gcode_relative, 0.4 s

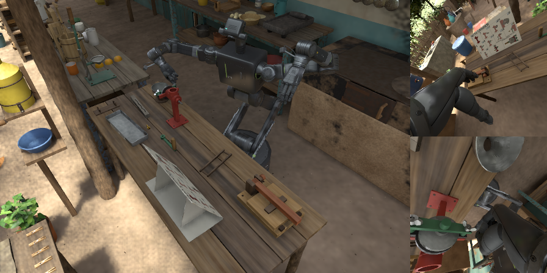R 370 -288 212, 20 92 -34, -47 -21 -85, 0, tips 21 44 80, 16 53 126, 6 44 75, -10 40 66, -22 39 60. L 351 455 398, 0 0 -100, -100 0 0, 96, tips 15 12 123, 21 -106 124, 4 -106 125, -13 -107 122, -28 -104 102. Base. Camera 1452 889 1171, -56 -49 -67, -62 78 -5

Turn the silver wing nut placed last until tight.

T1 G91 G1 X21.4 Y-5.1 Z5.8
T1 M100 (index) -0.4 -0.2 -0.4
T2 G91 G1 X-0.4 Y0.3 Z0.0
